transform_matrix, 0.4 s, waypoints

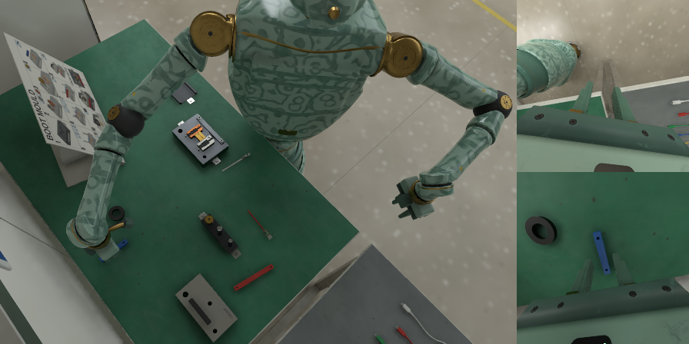R 519 -501 43, 0 0 -100, 73 69 0, 36. L 359 359 130, -1 0 -100, 94 34 -1, 36. Base. Camera 755 -166 1162, -42 7 -90, -4 99 10
right matrix: -0.689 0.725 -0.004 0.519 0.725 0.689 0.003 -0.501 0.005 -0.001 -1.000 0.043; gripper: 0.036
left matrix: -0.344 0.939 -0.014 0.359 0.939 0.344 -0.004 0.359 0.001 -0.015 -1.000 0.130; gripper: 0.036
base: 0.000 0.000 0.000

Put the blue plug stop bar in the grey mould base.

right matrix: -0.694 0.720 0.001 0.519 0.720 0.694 0.006 -0.499 0.003 0.005 -1.000 0.015
left matrix: -0.344 0.939 -0.014 0.359 0.939 0.344 -0.004 0.358 0.001 -0.015 -1.000 0.131
